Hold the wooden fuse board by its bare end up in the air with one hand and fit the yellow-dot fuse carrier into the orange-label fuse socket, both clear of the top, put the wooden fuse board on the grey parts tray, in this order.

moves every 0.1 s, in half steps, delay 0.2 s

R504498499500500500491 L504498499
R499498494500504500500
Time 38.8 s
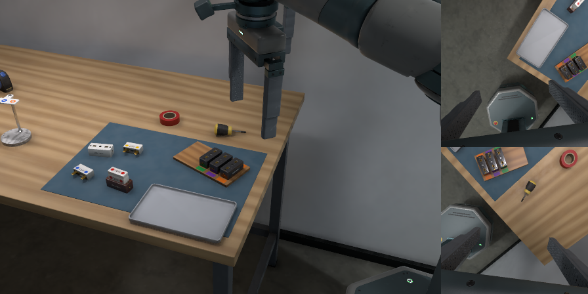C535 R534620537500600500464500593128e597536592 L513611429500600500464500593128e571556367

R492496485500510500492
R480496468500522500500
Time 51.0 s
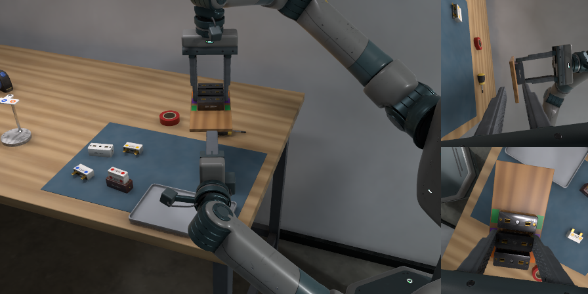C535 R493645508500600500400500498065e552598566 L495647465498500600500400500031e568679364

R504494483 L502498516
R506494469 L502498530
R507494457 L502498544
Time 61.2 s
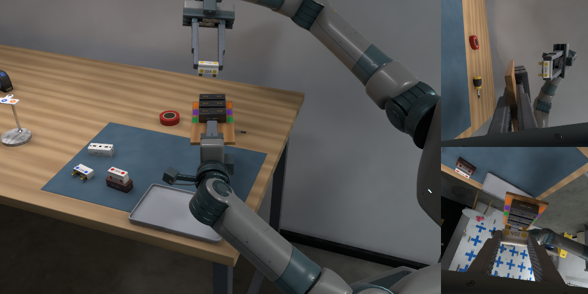C535 R493625508501557418600507506049e567615591 L494648480498501600500400501009e565677373

R509520473
R506514483
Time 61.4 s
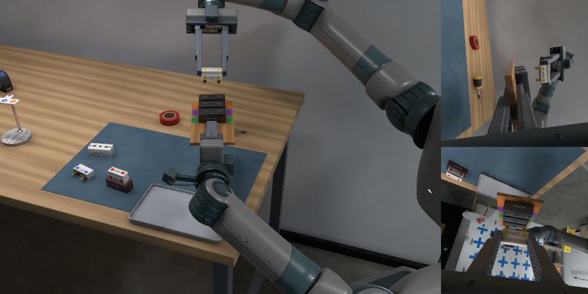C535 R494628505501556417600502502049e568617592 L494648480498501600500400501009e565677373

R505506489
hold
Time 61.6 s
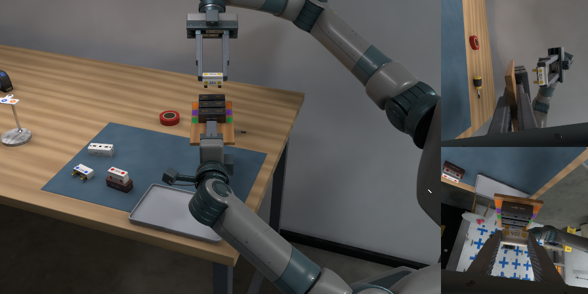C535 R495629503501556417600501502049e568617592 L494648480498501600500400501009e565677373

hold
hold
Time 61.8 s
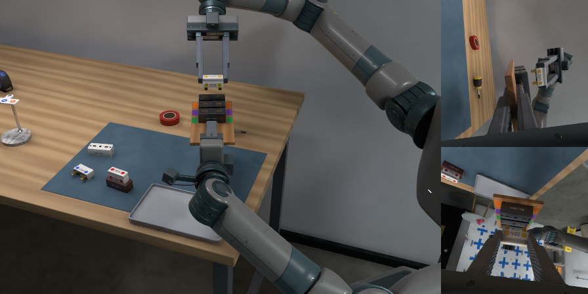C535 R495630503501556417600501502049e568618592 L494648480498501600500400501009e565677373

hold
R502500500
R502502500498500500500
R500508500
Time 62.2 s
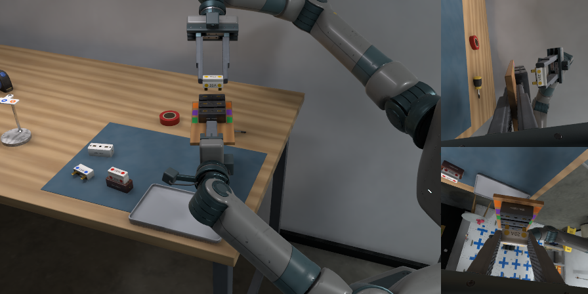C535 R495630502501556417600501502049e568618592 L494648480498501600500400501009e565677373

R500512500
R500516500498500500500
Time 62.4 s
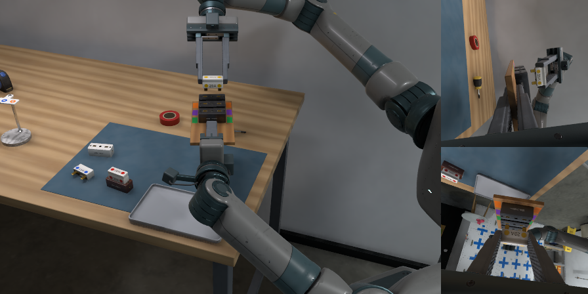C535 R495631503501556417600501502049e568618592 L494648480498501600500400501009e565677373

R502516500
R502516500
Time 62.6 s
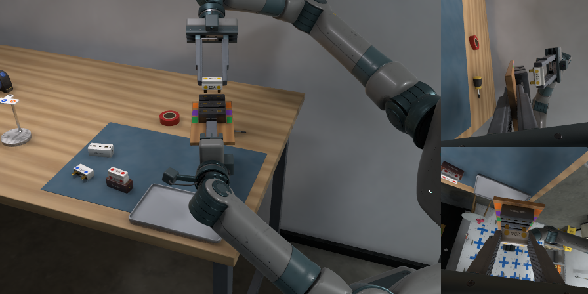C535 R494632503501556417600501502049e568619593 L494648480498501600500400501009e565677373

R504514499498500500500
R504516499
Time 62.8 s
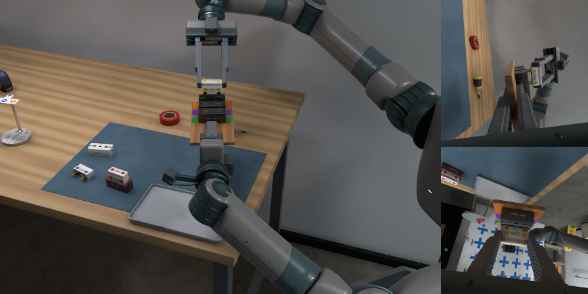C535 R494634503501555416600501502049e568620593 L494648480498501600500400501009e565677373

R504516499496500501500
R504518499
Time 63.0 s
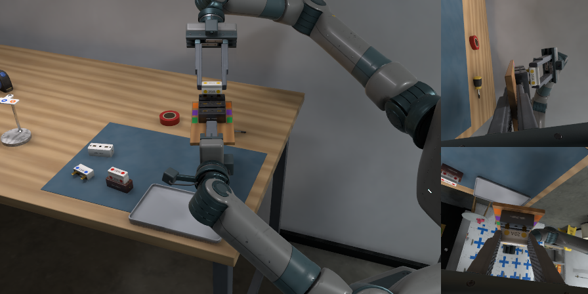C535 R494635503501555416600501502049e568621594 L494648480498501600500400501009e565677373

R504518499496502499500
R504516498
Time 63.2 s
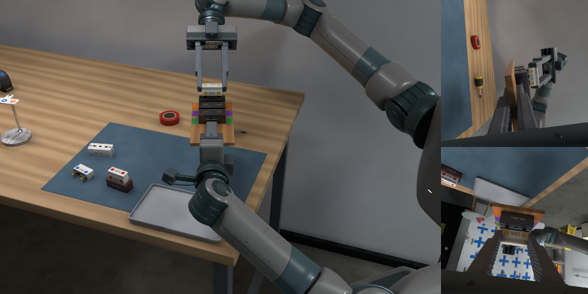C535 R494636503501554416600501502049e568622594 L494648480499503600500400503009e565677373

R504514498
hold
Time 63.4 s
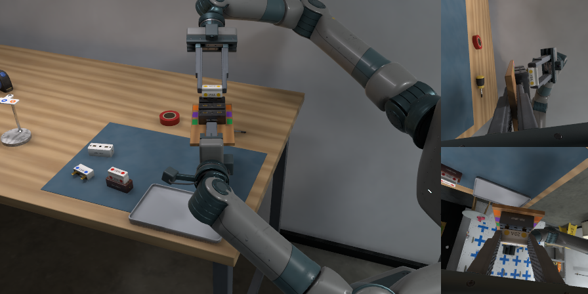C535 R494637503501552415600501502049e569623595 L494649479499504600500400504009e565676372

R502508498502500500500
hold
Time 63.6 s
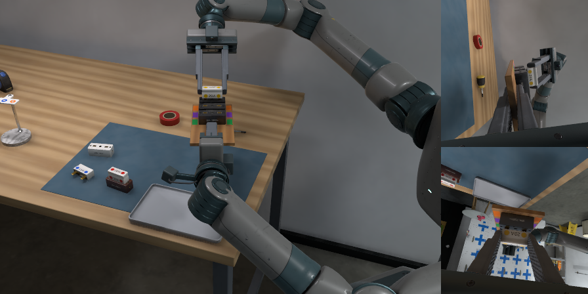C535 R494638503501552414600501502049e569624595 L494649479499505600500400505009e564675372

hold
R504506498
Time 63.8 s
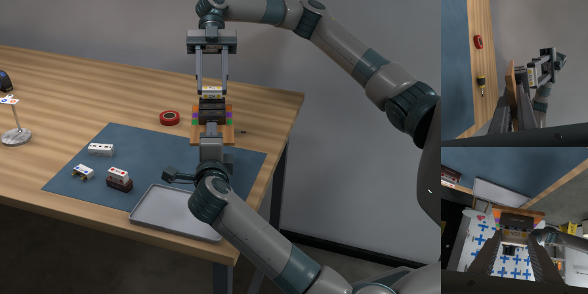C535 R494638503501551414600501502049e569624595 L494649479499505600500400505009e564675372

hold
R504508498
R504510498
R504514498500502500500
R504520498
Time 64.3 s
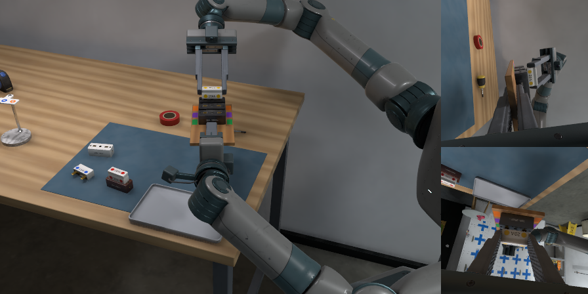C535 R494638503501551414600501502049e569624595 L494649479499505600500400505009e564675372

R504526498498500500500
R502530498498500498500
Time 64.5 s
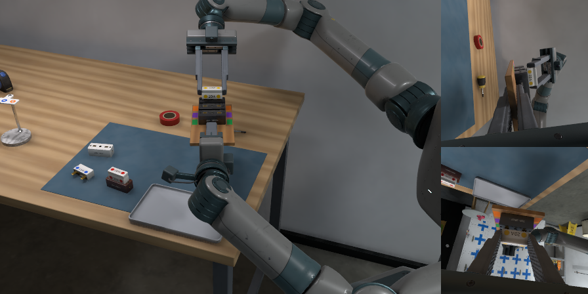C535 R494638503501551414600501502049e569625595 L494649479499506600500400506009e564675372

R504532498498500498500
R504534498498500498500
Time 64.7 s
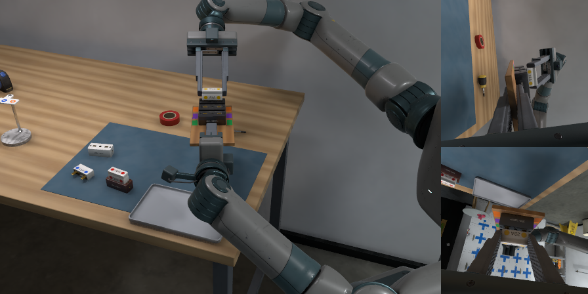C535 R494639503501550413600501502049e569626596 L494649479499507600500400507009e564674372

R504536498
R504538498500500498500
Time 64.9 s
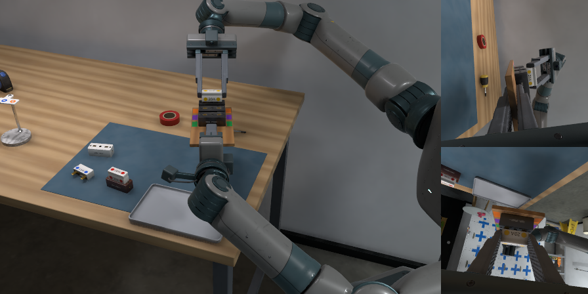C535 R494641503501548412600501502049e569628596 L494650479499508600500400508009e564674372

R504536498
R504532498
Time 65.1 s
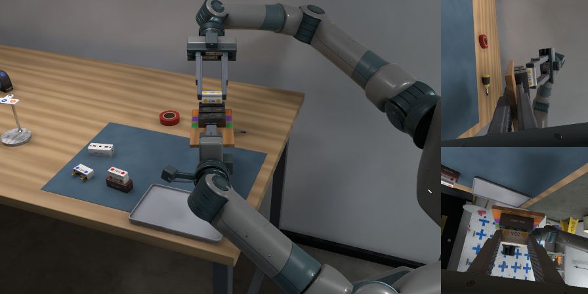C535 R494642503501546411600501502049e570629597 L494651479499510599500401510009e564673371

R504528498504502499500
R503522496
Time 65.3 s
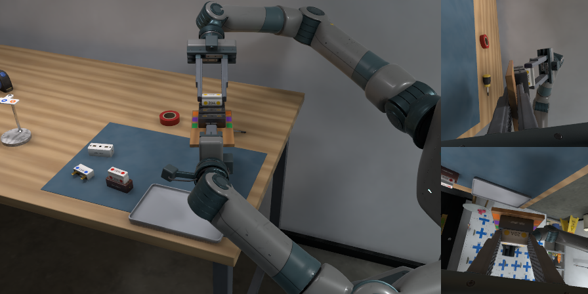C535 R494643503501545411600501502049e570630597 L494651479499511599500401511010e564672371

R503514496508500499500
R503502496512500500500
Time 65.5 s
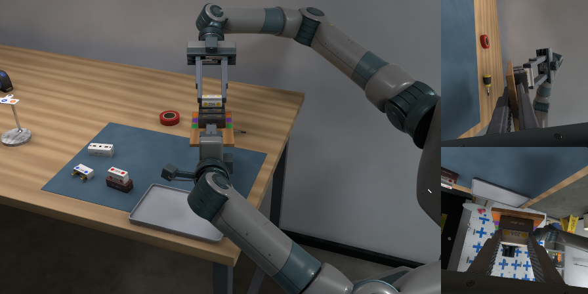C535 R494644503501544410600501502049e570631598 L494651479499511599500401511011e564672371

R503490496516500500500
R503480496518502500500
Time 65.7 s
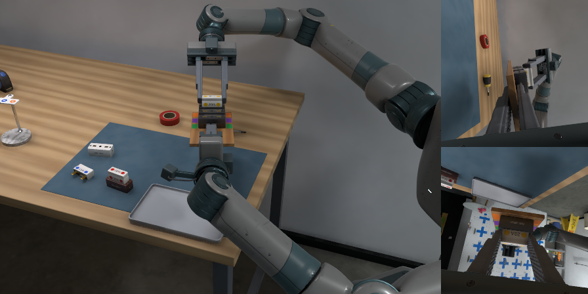C535 R494644503501544410600501502049e570631598 L494650479499511599500401511012e564672371

R503474496518502500500e488464483
R503472496516502500500
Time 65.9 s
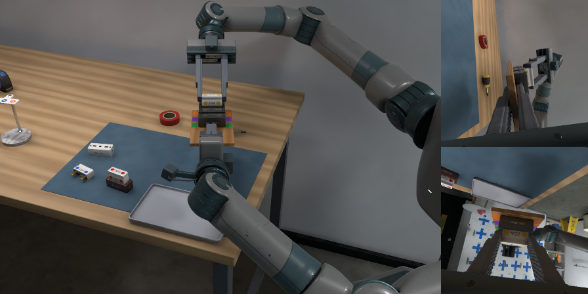C535 R494643503501546411600501502049e570629597 L494650479499510600500400510010e564673371

R504474498514502500500
R504476498510500501500
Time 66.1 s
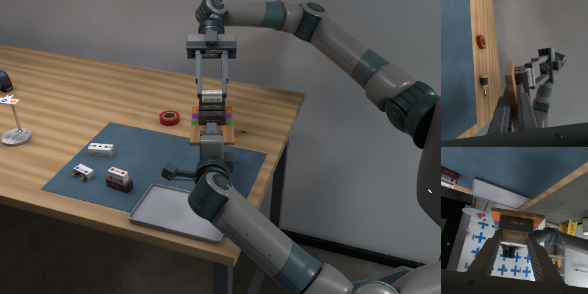C535 R494640503501550413600501502049e569626596 L494649479499508600500400508009e564673372

R504480498508500501500
hold
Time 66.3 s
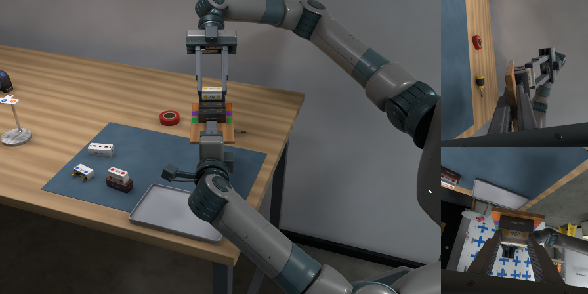C535 R494638503501554416600500502049e568624595 L494648479499504600500400504009e564675372

hold
hold
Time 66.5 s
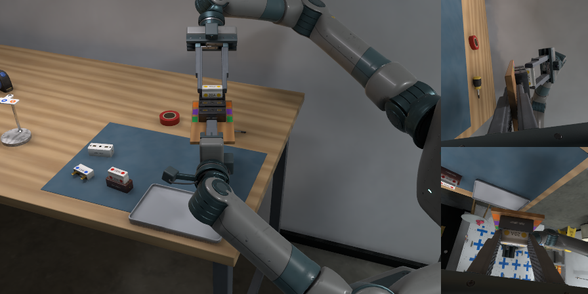C535 R494637503501556417600500502049e568621594 L494647480499501600500400501009e565677373

hold
R502500500496502501500
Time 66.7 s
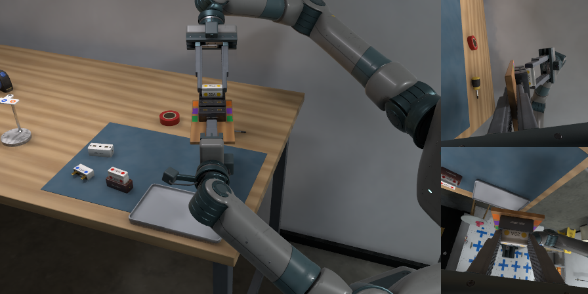C535 R494637503501557418600500502049e568621593 L494647480499500600500400500009e565677373

R502504500494502501538
R502506500
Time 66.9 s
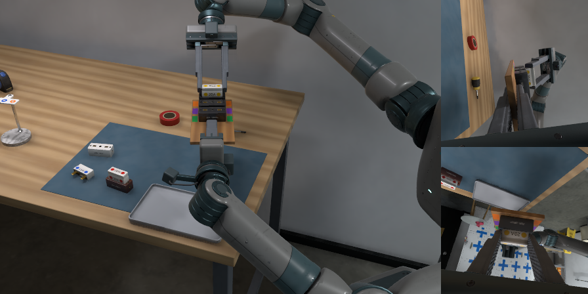C535 R494637503502557418600500502049e568621593 L494647480499500600500400500009e565677373

hold
hold
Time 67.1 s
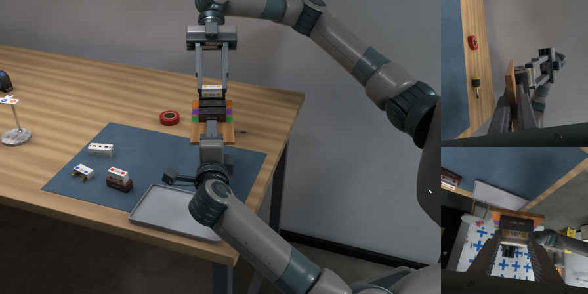C535 R494637503501556417600500502054e568621594 L494648480499500600500400500009e565677373

hold
R503500496508500501500
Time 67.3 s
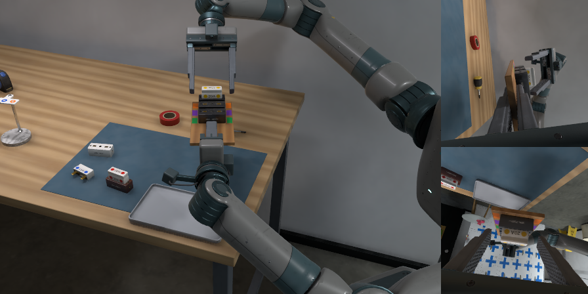C535 R494637503501555417600500501087e568623594 L494648480498501600500400501009e565677373

R503502494518500500500
R504506487538500501500
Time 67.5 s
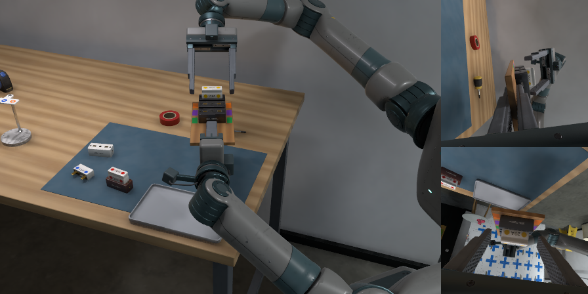C535 R494638503501555416600500501087e568623594 L494648480498501600500400501009e565677373

R504510481555500501500
R505510479571500501500
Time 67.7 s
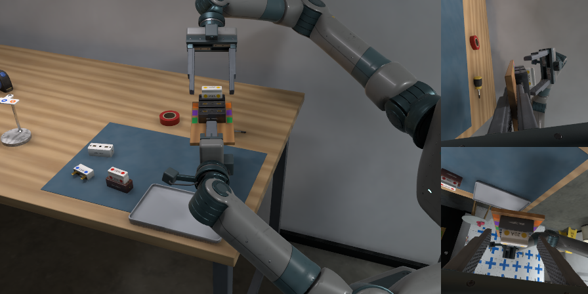C535 R494638502501558418600500501087e568621593 L494648480498501600500400501009e565677373

R503512477581500502500
R503510479587500501500
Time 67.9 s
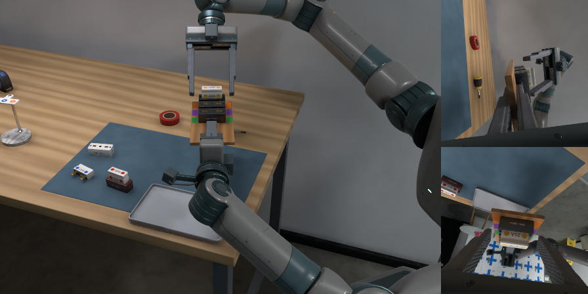C535 R494639501501568427600500501087e566614590 L494648480498501600500400501009e565677373

R502508482589500503500
R502506484589500503500e464382341
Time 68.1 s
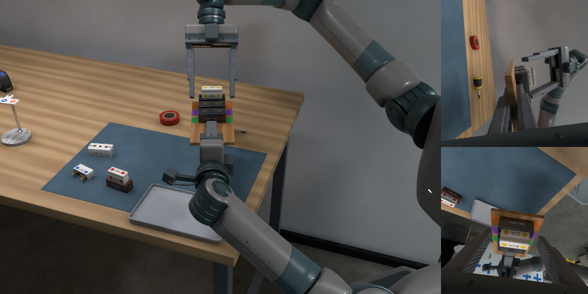C535 R494640499501582443600500502087e565602582 L494648480498501600500400501009e565677373

R502502484589500503500e450418343
R504500483587500503500e437454351
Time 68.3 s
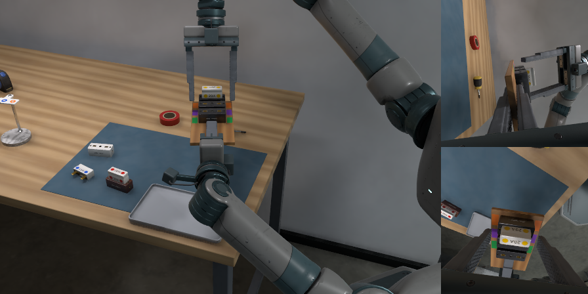C535 R494641498501593465600500502087e563590571 L494648480498501600500400501009e565677373

R502500482583500502500e437472355
R502504484569500501500e446486374
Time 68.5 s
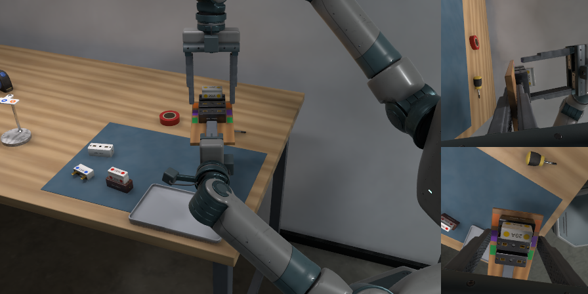C535 R494642497500599489600500502087e560582559 L494648480498501600500400501009e565677373

R502506486553502503500e450506406
R503508492532500502500e461516444
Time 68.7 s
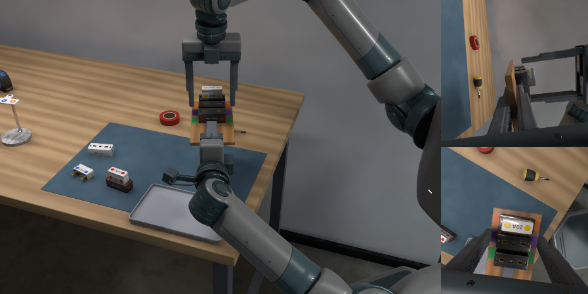C535 R494642495500599513600500502087e555579547 L494648480498501600500400501009e565677373

R503510496518500502500e472516471
hold
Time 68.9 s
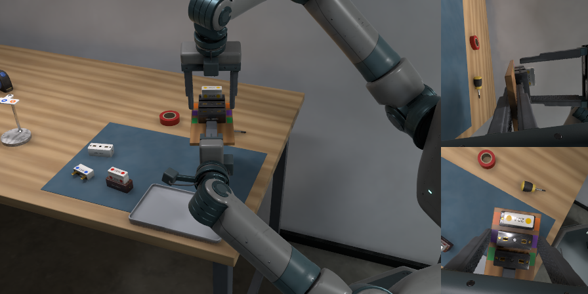C535 R494643494500596529600500502087e551578539 L494648479498501600500400501009e565677373

hold
hold
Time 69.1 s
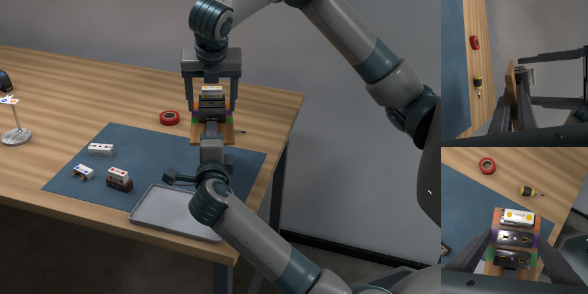C535 R494644494499593536600500502087e549580536 L494648480498501600500400501009e565677373

hold
hold
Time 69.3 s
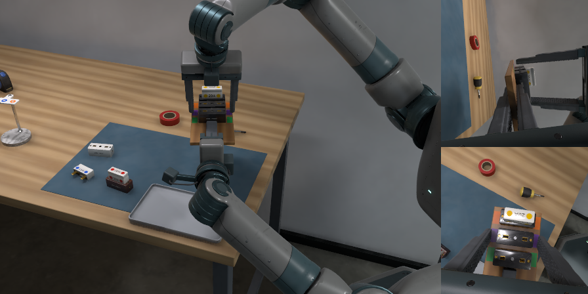C535 R494645494499593537600500502087e548580536 L494648480498501600500400501009e565677373

R504498499500500500460
R504498499500500500460
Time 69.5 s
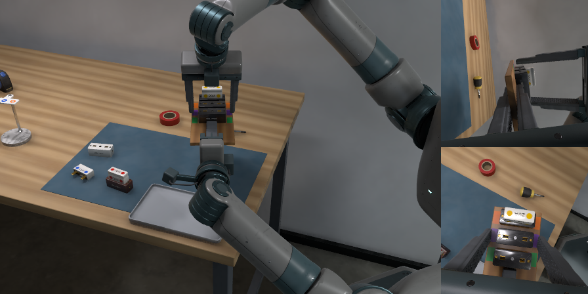C535 R494645494499593537600500502087e548580536 L494648480498501600500400501009e565677373

R504498499500500500460
R502498500500500500490
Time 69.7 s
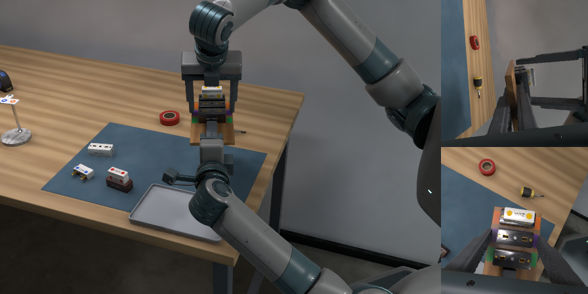C535 R494645494499593537600500502069e548580536 L494648480498501600500400501009e565677373

R502498500500500500490 L504494499504500499522
R502498500500500500490
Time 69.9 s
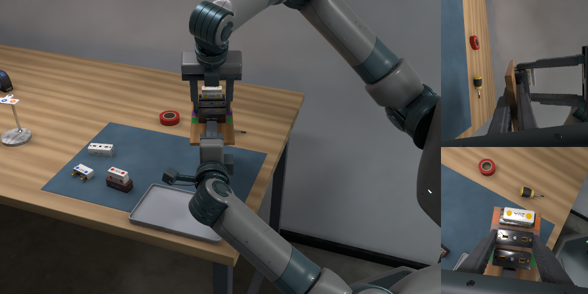C535 R494645494499593537600500502065e548580536 L494648480498501600500400501009e565677373

hold
R504494498
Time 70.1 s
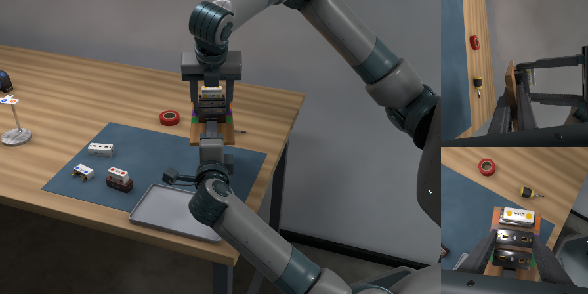C535 R494645494499593537600500502065e548580536 L494647480498501600500400501023e565677373

L504498498
R504492501 L503498492
